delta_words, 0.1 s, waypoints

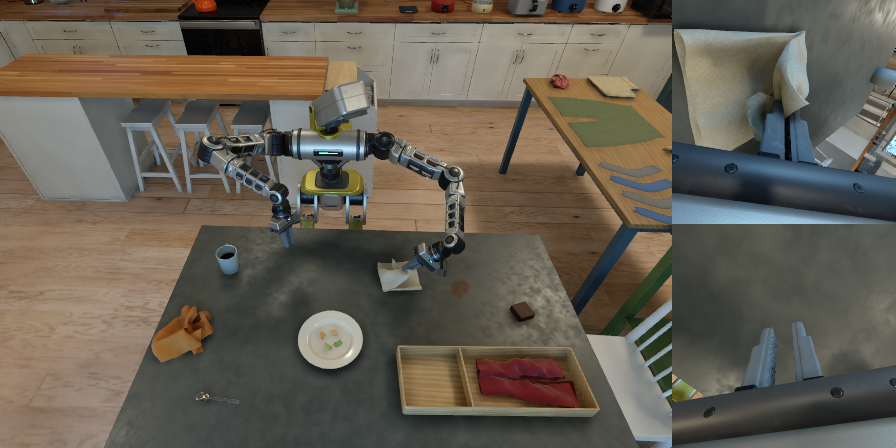R -191 1069 1056, 10 98 -19, -55 -10 -83, 17. L 257 1146 988, -74 67 3, -67 -74 3, 2. Base. Camera 1210, -1 68 73, 100 1 0

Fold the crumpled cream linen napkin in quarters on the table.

R up 1 L right 4 down 7 tipaway 0 B500500500
